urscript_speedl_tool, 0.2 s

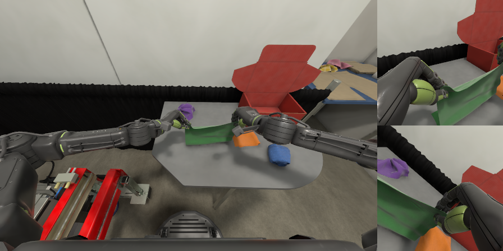R 209 412 382, -4 94 34, -13 -34 93, 0, tips 15 43 122, 21 57 124, 4 59 125, -13 55 122, -27 56 109. L -6 419 379, 67 72 17, -12 33 -94, 0, tips 16 -38 126, 21 -52 126, 4 -51 127, -12 -47 121, -28 -49 109. Base. Head 0 48. Camera 1360, 0 74 67, 100 0 0

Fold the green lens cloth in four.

speedl(in_tool([0.009, -0.065, 0.034, 0.07, 0.01, 0.01]), a=5) # right
rq_move(255) # right
set_thumb([0.000, 0.000, 0.000]) # right
set_index([0.000, 0.000, 0.000]) # right
set_middle([0.000, 0.000, 0.000]) # right
set_ring([0.000, 0.000, 0.000]) # right
set_little([0.000, 0.000, 0.000]) # right
speedl(in_tool([-0.014, 0.065, 0.031, -0.08, -0.03, -0.06]), a=5) # left
rq_move(255) # left
set_thumb([0.000, 0.000, 0.000]) # left
set_index([0.000, 0.000, 0.000]) # left
set_middle([0.000, 0.000, 0.000]) # left
set_ring([0.000, 0.000, 0.000]) # left
set_little([0.000, 0.000, 0.000]) # left
set_base([0.000, 0.000, 0.00])
set_head([0.00, 0.00])
